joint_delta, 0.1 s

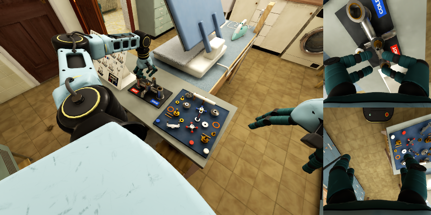R joints 107 22 -87 99 107 -96 -11, 411 -18 332, 0 0 -100, 0 100 0, 112, tips 19 -66 131, 19 66 131, -19 66 131, -19 -66 131. L joints 97 91 -111 79 93 -76 -21, 376 606 130, 0 0 -100, -99 14 0, 16, tips 19 16 109, 19 -16 109, -19 -17 109, -19 17 109. Torso joints 763. Base. Head 54 53. Camera 97 62 634, 35 48 -81, 81 -59 0

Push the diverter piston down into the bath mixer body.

L500501501506498500505492t500495500i500505500m500505500r500495500 B500500500
